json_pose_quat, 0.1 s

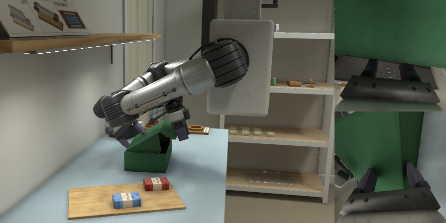R 398 -173 96, -70 -7 -71, 71 6 -70, 74. L 205 -192 118, -33 -3 -94, 9 -100 0, 52. Base. Camera -11 1271 524, 19 -96 -21, -98 -19 2
{"right": {"position": [0.398, -0.173, 0.096], "rotation": [0.255, -0.624, -0.684, 0.281], "gripper": 0.074}, "left": {"position": [0.205, -0.192, 0.118], "rotation": [0.008, 0.984, 0.046, -0.169], "gripper": 0.052}, "base": [0.000, 0.000, 0.000]}

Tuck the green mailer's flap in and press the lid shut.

{"right": {"position": [0.394, -0.173, 0.095], "rotation": [0.261, -0.620, -0.681, 0.288], "gripper": 0.073}, "left": {"position": [0.219, -0.190, 0.109], "rotation": [0.007, 0.994, 0.047, -0.096]}}
